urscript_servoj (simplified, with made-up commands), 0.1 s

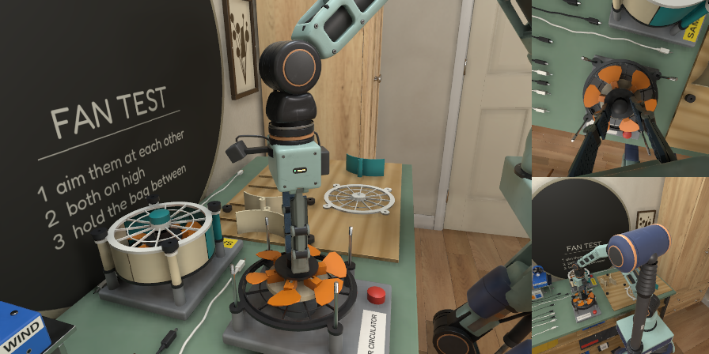R joints -27 34 10 96 -7 51 11, 461 291 132, 0 0 -100, 47 -88 0, 44. Torso joints 354. Base. Camera 321 748 442, 35 -87 -36, -94 -35 -6
servoj([-0.4652, 0.5971, 0.1733, 1.6729, -0.1251, 0.8838, 0.1986])
rq_move(174)
set_torso([0.354])
set_base([0.000, 0.000, 0.0000])

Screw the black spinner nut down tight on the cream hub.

servoj([-0.3783, 0.6081, 0.2910, 1.6735, -0.2116, 0.8924, -0.2339])
